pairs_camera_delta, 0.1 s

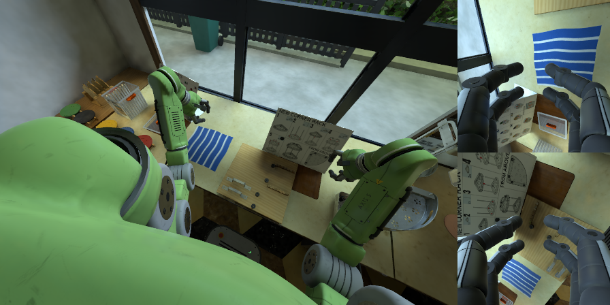R 411 52 580, 14 14 98, -5 99 -14, 26, tips 19 -21 147, 18 21 147, -18 21 147, -18 -21 147. L -123 -178 708, 29 14 95, -45 89 1, 27, tips 18 21 147, 18 -21 147, -18 -21 147, -18 21 147. Base. Camera 902, 0 -53 -85

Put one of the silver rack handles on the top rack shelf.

R: position x=-12 y=-1 z=+2 rotation rx=-1.1 ry=-0.3 rz=+1.4 grip=+1 thumb thumb_x=+0 thumb_y=+0 thumb_z=+0 index index_x=+0 index_y=+0 index_z=+0 middle middle_x=+0 middle_y=+1 middle_z=+0 ring ring_x=+0 ring_y=-1 ring_z=+0 | L: position x=+8 y=+3 z=-1 rotation rx=-1.6 ry=+0.1 rz=-5.4 thumb thumb_x=+0 thumb_y=+0 thumb_z=+0 index index_x=+0 index_y=+0 index_z=+0 middle middle_x=+0 middle_y=+0 middle_z=+0 ring ring_x=+0 ring_y=+0 ring_z=+0 | base forward=+0 left=+0 turn_left=+0.0
